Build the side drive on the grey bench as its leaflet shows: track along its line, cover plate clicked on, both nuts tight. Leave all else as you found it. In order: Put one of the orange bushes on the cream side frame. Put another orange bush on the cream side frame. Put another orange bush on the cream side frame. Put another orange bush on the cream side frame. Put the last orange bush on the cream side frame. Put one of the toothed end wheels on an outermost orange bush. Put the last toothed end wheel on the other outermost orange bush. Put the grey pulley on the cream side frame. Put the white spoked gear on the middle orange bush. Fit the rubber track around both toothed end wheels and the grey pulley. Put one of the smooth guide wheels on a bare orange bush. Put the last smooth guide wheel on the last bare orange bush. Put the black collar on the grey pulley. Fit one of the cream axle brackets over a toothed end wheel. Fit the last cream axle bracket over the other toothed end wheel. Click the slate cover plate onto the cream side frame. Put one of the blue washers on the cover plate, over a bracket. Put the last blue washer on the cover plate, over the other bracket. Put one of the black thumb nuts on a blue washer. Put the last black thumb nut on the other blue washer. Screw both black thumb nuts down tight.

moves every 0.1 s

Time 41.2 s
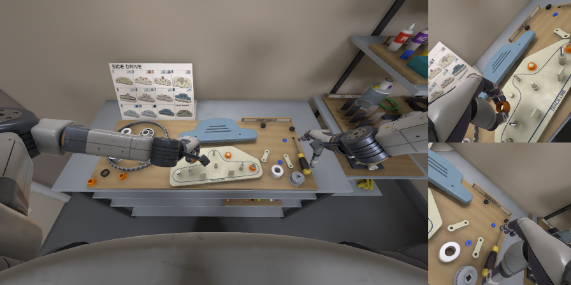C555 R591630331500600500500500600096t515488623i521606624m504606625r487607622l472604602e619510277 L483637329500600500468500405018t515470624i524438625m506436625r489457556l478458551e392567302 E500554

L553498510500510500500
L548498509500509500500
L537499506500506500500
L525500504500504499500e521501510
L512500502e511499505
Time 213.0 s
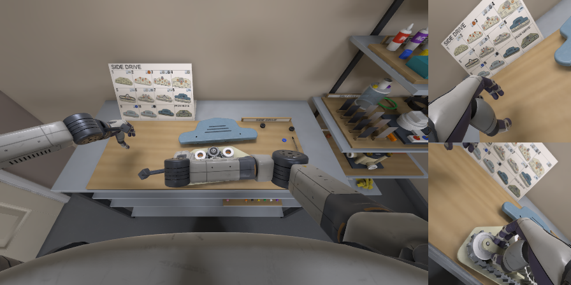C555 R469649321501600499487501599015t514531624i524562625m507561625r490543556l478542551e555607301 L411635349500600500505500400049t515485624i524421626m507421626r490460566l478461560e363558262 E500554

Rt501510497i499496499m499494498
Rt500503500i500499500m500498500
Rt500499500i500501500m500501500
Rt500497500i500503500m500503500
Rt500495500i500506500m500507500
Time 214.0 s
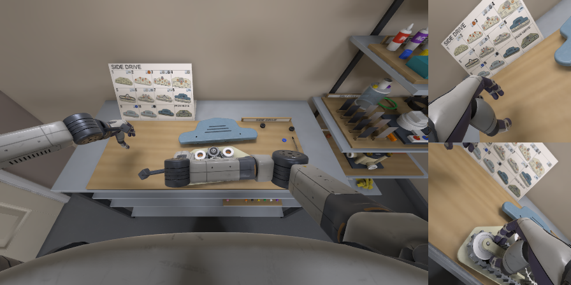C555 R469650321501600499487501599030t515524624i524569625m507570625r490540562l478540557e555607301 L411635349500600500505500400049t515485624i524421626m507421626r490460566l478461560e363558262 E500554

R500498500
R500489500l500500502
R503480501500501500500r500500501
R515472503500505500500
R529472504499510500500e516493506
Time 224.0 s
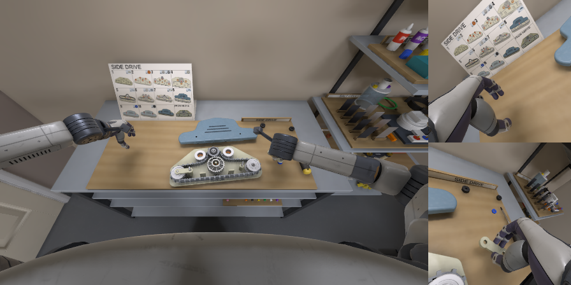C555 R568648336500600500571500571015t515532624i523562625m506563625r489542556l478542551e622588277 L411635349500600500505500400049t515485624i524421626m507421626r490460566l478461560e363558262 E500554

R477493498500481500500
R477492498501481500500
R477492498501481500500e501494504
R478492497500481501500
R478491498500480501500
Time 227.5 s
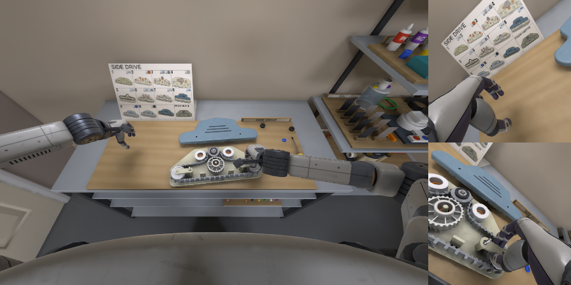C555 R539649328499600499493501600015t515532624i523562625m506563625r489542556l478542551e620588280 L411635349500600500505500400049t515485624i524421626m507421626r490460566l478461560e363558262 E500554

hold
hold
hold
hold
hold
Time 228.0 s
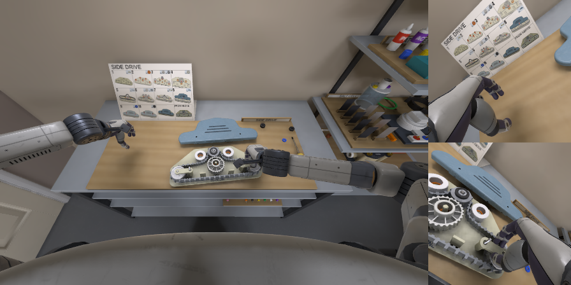C555 R539649328499600499493501600015t515532624i523562625m506563625r489542556l478542551e620588280 L411635349500600500505500400049t515485624i524421626m507421626r490460566l478461560e363558262 E500554

hold
hold
Rt502513496
hold
hold
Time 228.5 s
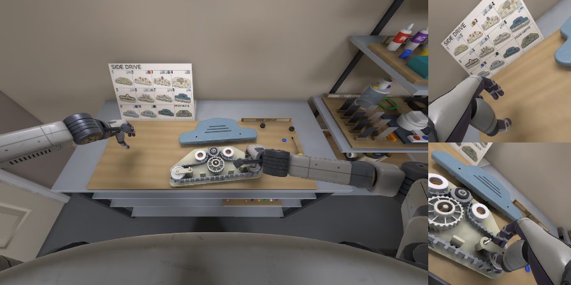C555 R539649328499600499493501600015t515532624i523562625m506563625r489542556l478542551e620588280 L411635349500600500505500400049t515485624i524421626m507421626r490460566l478461560e363558262 E500554

hold
hold
hold
hold
hold
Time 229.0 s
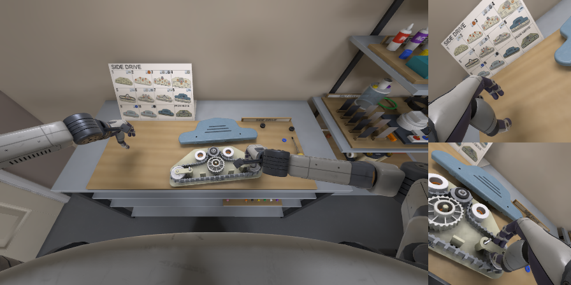C555 R539649328499600499493501600015t515532624i523562625m506563625r489542556l478542551e620588280 L411635349500600500505500400049t515485624i524421626m507421626r490460566l478461560e363558262 E500554

hold
hold
hold
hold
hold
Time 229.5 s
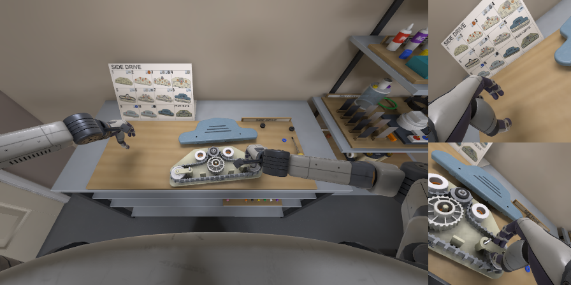C555 R539649328499600499493501600015t515532624i523562625m506563625r489542556l478542551e620588280 L411635349500600500505500400049t515485624i524421626m507421626r490460566l478461560e363558262 E500554

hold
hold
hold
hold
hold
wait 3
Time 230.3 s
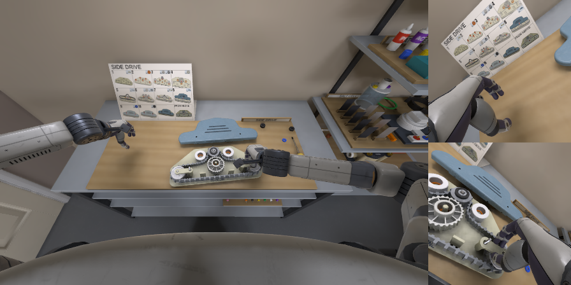C555 R539649328499600499493501600015t515532624i523562625m506563625r489542556l478542551e620588280 L411635349500600500505500400049t515485624i524421626m507421626r490460566l478461560e363558262 E500554

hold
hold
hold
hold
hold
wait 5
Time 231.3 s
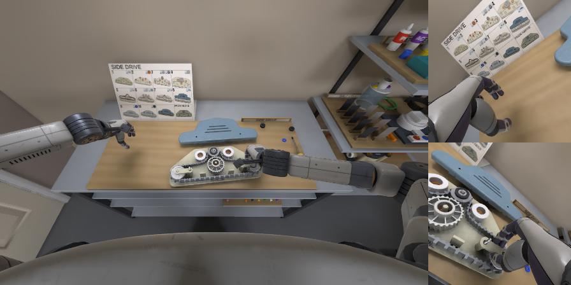C555 R539649328499600499493501600015t515532624i523562625m506563625r489542556l478542551e620588280 L411635349500600500505500400049t515485624i524421626m507421626r490460566l478461560e363558262 E500554

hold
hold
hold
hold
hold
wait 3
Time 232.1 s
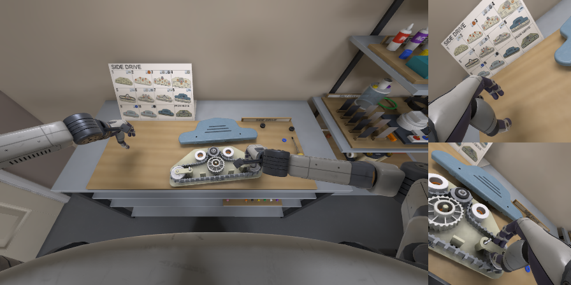C555 R539649328499600499493501600015t515532624i523562625m506563625r489542556l478542551e620588280 L411635349500600500505500400049t515485624i524421626m507421626r490460566l478461560e363558262 E500554

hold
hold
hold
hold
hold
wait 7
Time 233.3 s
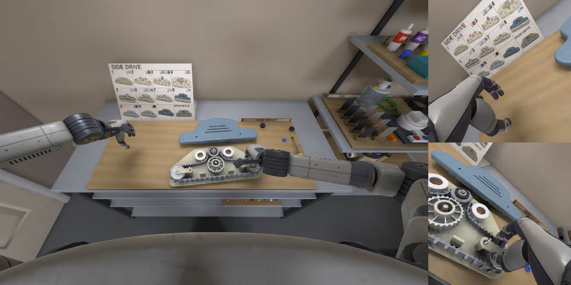C555 R539649328499600499493501600015t515532624i523562625m506563625r489542556l478542551e620588280 L411635349500600500505500400049t515485624i524421626m507421626r490460566l478461560e363558262 E500554

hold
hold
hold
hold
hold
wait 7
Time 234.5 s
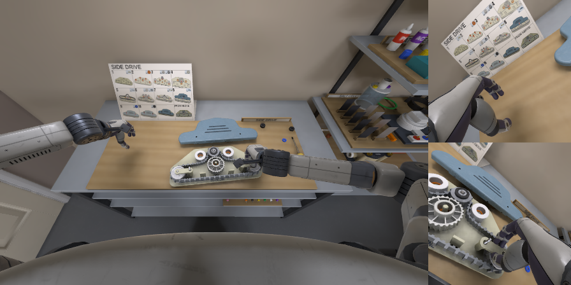C555 R539649328499600499493501600015t515532624i523562625m506563625r489542556l478542551e620588280 L411635349500600500505500400049t515485624i524421626m507421626r490460566l478461560e363558262 E500554

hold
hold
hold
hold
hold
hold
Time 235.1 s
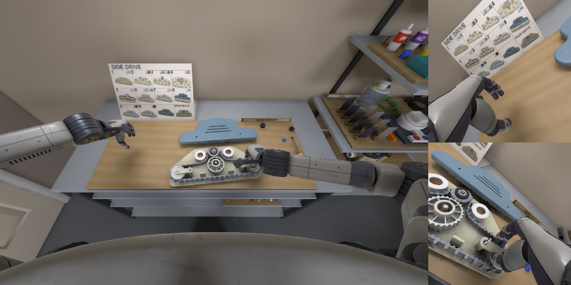C555 R539649328499600499493501600015t515532624i523562625m506563625r489542556l478542551e620588280 L411635349500600500505500400049t515485624i524421626m507421626r490460566l478461560e363558262 E500554

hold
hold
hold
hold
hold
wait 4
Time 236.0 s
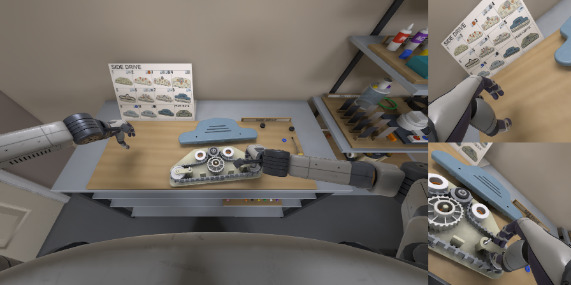C555 R539649328499600499493501600015t515532624i523562625m506563625r489542556l478542551e620588280 L411635349500600500505500400049t515485624i524421626m507421626r490460566l478461560e363558262 E500554

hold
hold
Rt501512496i499493497m500495498
Rt501507498i499496499m500497499
Rt500501500i500499500m500499500
Rt500498500i500502500m500502500
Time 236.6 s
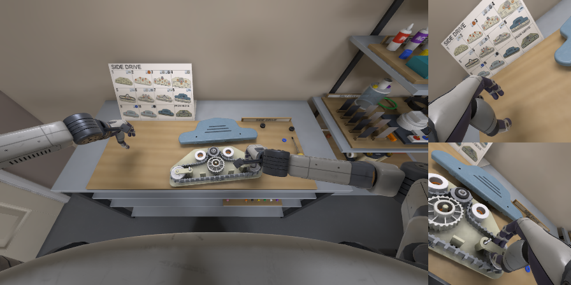C555 R539649328499600499493501600016t515531624i523562625m506563625r489542556l478542551e620588280 L411635349500600500505500400049t515485624i524421626m507421626r490460566l478461560e363558262 E500554

Rt500497500i500504500m500504500
hold
Ri500502500m500502500
Rt500498500r500500503l501498502
Rr500499504l500499503
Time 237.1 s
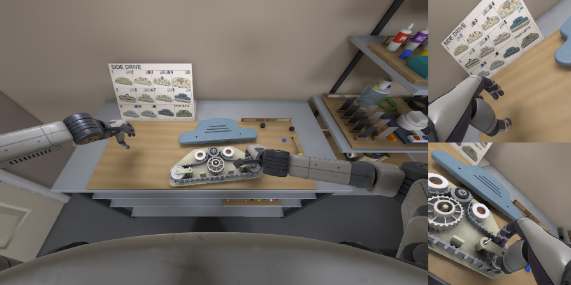C555 R539649328499600499493501600023t515528624i523566625m506566625r489542557l478541552e620588280 L411635349500600500505500400049t515485624i524421626m507421626r490460566l478461560e363558262 E500554

R500496500r501498507l501498506
R500487500i501501500r500500504
R499478502500499500500r500501503l500500503
R496472504500495500500r500500502l500500502e503484508
R492474506500490500500r500500502
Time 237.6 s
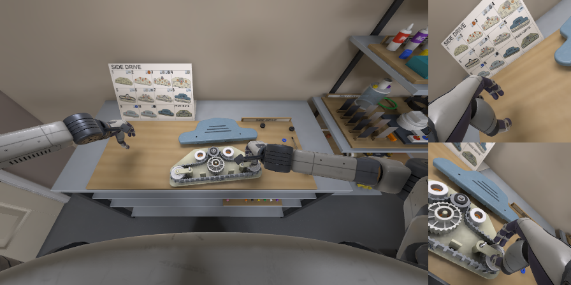C555 R538644328499600499492501600024t515527624i524567625m506566625r490542563l478540558e621585281 L411635349500600500505500400049t515485624i524421626m507421626r490460566l478461560e363558262 E500554

R488484509500486500500
R485495512500483500500r500499501l501500501
R484500513501481500500r500499501
R483501513501480500500
R484502512500480500500
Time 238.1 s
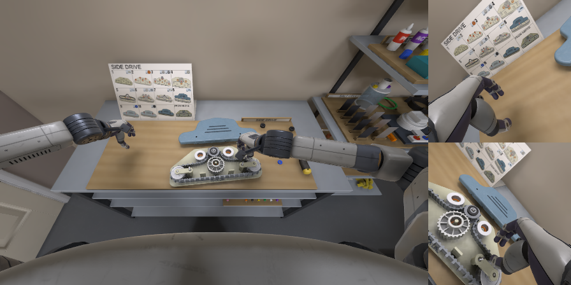C555 R531638334500600499462501592025t515527624i524567625m506566625r490541565l479539559e620581286 L411635349500600500505500400049t515485624i524421626m507421626r490460566l478461560e363558262 E500554

R484502513500481500500r500500501
R484501512500481500500
R484501512500481501500
R484502512500481501500e491491514
R485504513501482500500
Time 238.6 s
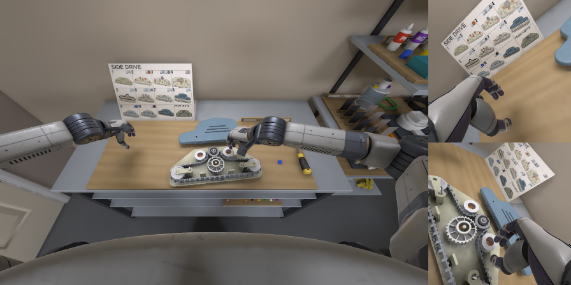C555 R523639340500600499434501575025t515527624i524567625m506566625r490541566l479539560e616578292 L411635349500600500505500400049t515485624i524421626m507421626r490460566l478461560e363558262 E500554

R485505513501482500500
R487511510500485500500
R491518506500489501500
R496521503
R499520501500498500500
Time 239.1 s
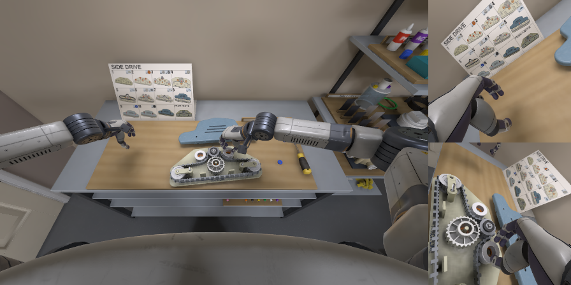C555 R517645345500600500419500558025t515527624i524567625m506566625r490541566l479539560e610578297 L411635349500600500505500400049t515485624i524421626m507421626r490460566l478461560e363558262 E500554

R500515500
R500511500
R500509499
R501509499
R501509499500506500500i500500501
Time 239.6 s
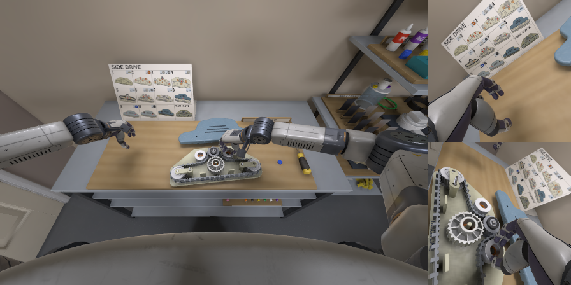C555 R517650345500600500418500558026t515525625i524566625m506566625r490541566l479539560e609581297 L411635349500600500505500400049t515485624i524421626m507421626r490460566l478461560e363558262 E500554

R501509499500518500500t501503500m500501501
R502508500499529499500
R502508500499534499500t502504500i499503501
R502508500499536499500t502504499m500501501e487525495
R502509500499536499500t502505499i500504501e484524498
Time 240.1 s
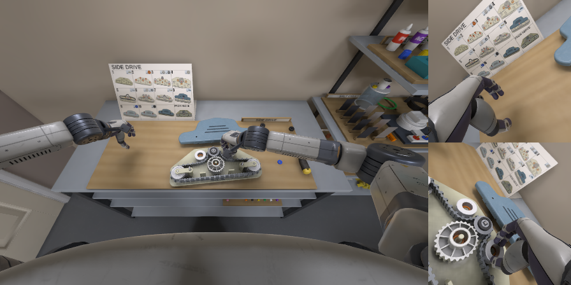C554 R517650345499600501451499587025t514525625i523564625m506566625r490541566l479539560e607590294 L411635349500600500505500400049t515485624i524421626m507421626r490460566l478461560e363558263 E500554

R502508501499536499500t503505499i500505501e480523500
R502508500499536499500m500502501e476524501
R502508500499536499500i500506501e474522502
R503509501499536499500t503505499i501505501e472521503
R504509501499536499500t503506499e470520503
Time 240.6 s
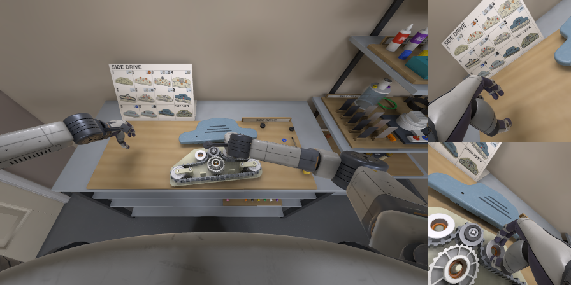C554 R517650345499600501508499600027t514525624i523567625m507568625r490541566l479539560e596600295 L411635349500600500505500400049t515485624i524421626m507421626r490460566l478461560e364558263 E500554

R503509500499535499500e468519503
R503509500498536499500i500503501m500500501e467518502
R503508501498536499500
R503509500498530499500t503506499
R503509500499517499500
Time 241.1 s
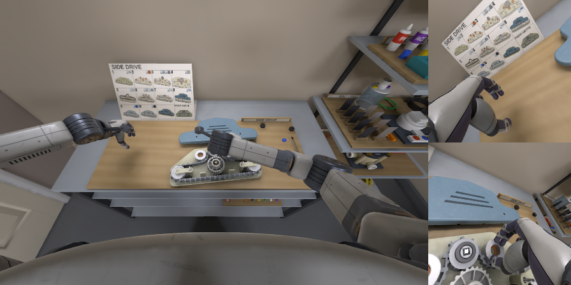C554 R517650345499600501560499580026t515527624i524567625m507567625r490541566l479539560e581607297 L411635349500600500505500400049t515485624i524421626m507421626r490460566l478461560e364558263 E500554

R503509499i500503501m499500501
hold
hold
Rt500500501
Rt500499501m499500501
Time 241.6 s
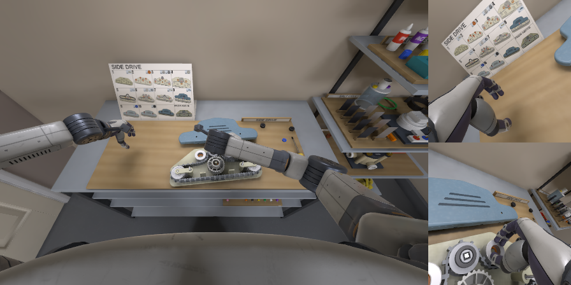C554 R517650345500600502564499577021t517531624i523567626m507567625r490541566l479539560e579608297 L411635349500600500505500400049t515485624i524421626m507421626r490460566l478461560e364558262 E500554

Rt499498501
Rt499497501i501502501
Rt498496501
R503505498t498484500i501512500m499511501 L504500502t500510500i499490500m500490500
R503497499t497469499i501527499m499524500 L511501505t500516500i499485500m500485500
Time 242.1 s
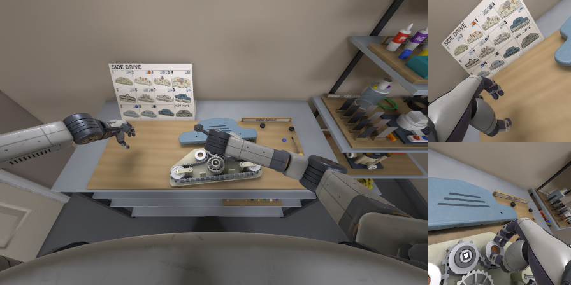C554 R517650345500600501564499577024t517529624i524569626m506568626r490541566l479539560e579608297 L411635349500600500505500400053t515487624i524419626m507419626r490460566l478461560e364558263 E500554

R506487504499498500500t498459497i502536497m499535498 L521501508t500514500
R512477512499493500500t499476499i499519499m500528498 L531500512500499500500m500493499
R518478518499487500500t500494500i498503500m501508499 L539499514
R523487522499483500500t500505501i498495501m501496500e532479502 L545500515500499500500
R525496524500482500500m501493501e534480498 L547501516
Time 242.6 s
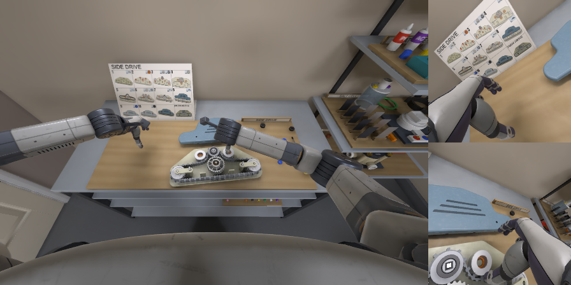C555 R524642351500600499552500586085t515497624i524596625m506598625r490541566l479539560e587602298 L427635354500600500506500400080t515501624i523406626m507406625r490460566l478461560e369562275 E500554

R525500525500482501500i500498500e533482495 L547501517
R525501525500481501500 L548501516500499500500
R525500525500481500500 L548500516e531506539
R525500524500481500500 L548500516
R525500524500482501500 L546501517500499500500
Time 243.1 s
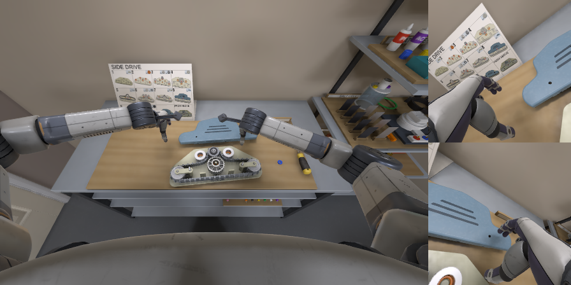C555 R536643363501600499521501598080t515499624i523594625m506594625r490541566l479539560e602594295 L450635362500600500507500400080t515501624i523406626m507406625r490460566l478461560e383566294 E500554

R525501524500482501500 L545505515
R522502523500483500500 L539512513
R519504519500485500500 L528517510e527510518
R513506513500490500500 L515518506
R508506507500494500500 L505513502
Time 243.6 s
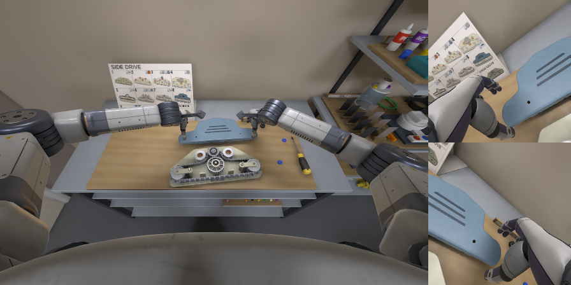C555 R546644373500600498495502600080t515499624i523594625m506594625r490541566l479539560e608589292 L467641368500600500508500400080t515501624i523406626m507406625r490460566l478461560e397571305 E500554

hold
L499502499
R500500500
hold
hold
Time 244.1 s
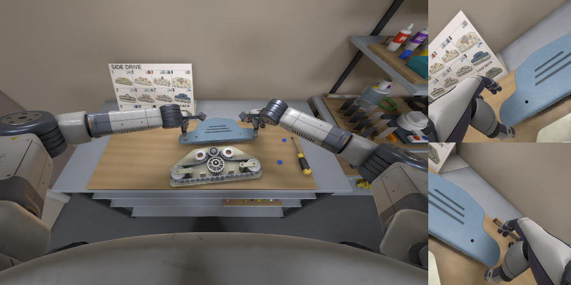C555 R547645374501600498493502600080t515499624i523594625m506594625r490541566l479539560e609589292 L467643368500600500508500400080t515501624i523406626m507406625r490460566l478461560e398572305 E500554

hold
hold
hold
hold
hold
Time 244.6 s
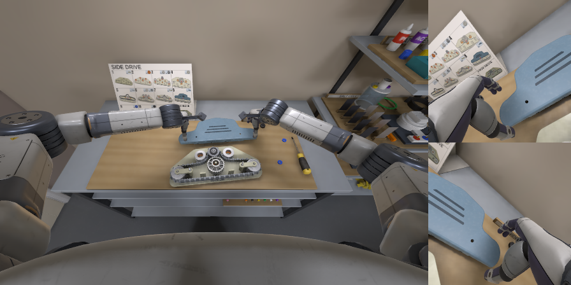C555 R547645374501600498493502600080t515499624i523594625m506594625r490541566l479539560e609589292 L467643368500600500508500400080t515501624i523406626m507406625r490460566l478461560e398572305 E500554

hold
hold
hold
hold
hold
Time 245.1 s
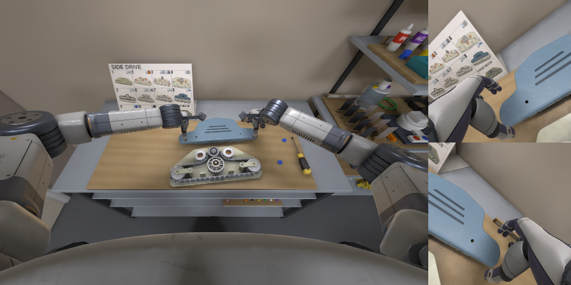C555 R547645374501600498493502600080t515499624i523594625m506594625r490541566l479539560e609589292 L467643368500600500508500400080t515501624i523406626m507406625r490460566l478461560e398572305 E500554

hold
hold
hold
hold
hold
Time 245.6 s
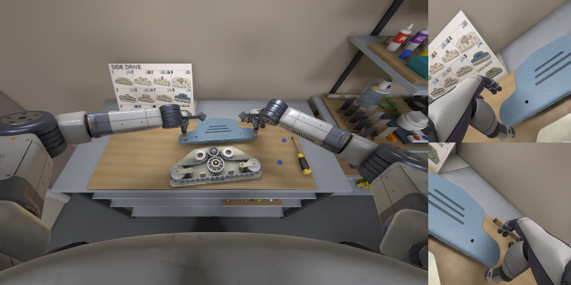C555 R547645374501600498493502600080t515499624i523594625m506594625r490541566l479539560e609589292 L467643368500600500508500400080t515501624i523406626m507406625r490460566l478461560e398572305 E500554

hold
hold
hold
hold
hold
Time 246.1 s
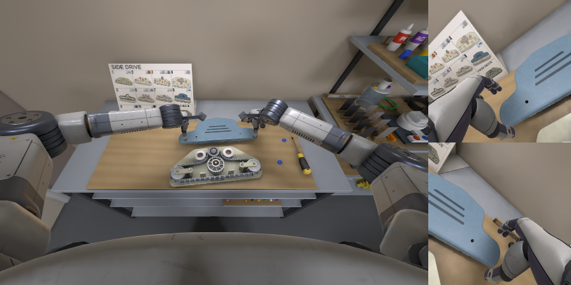C555 R547645374501600498493502600080t515499624i523594625m506594625r490541566l479539560e609589292 L467643368500600500508500400080t515501624i523406626m507406625r490460566l478461560e398572305 E500554

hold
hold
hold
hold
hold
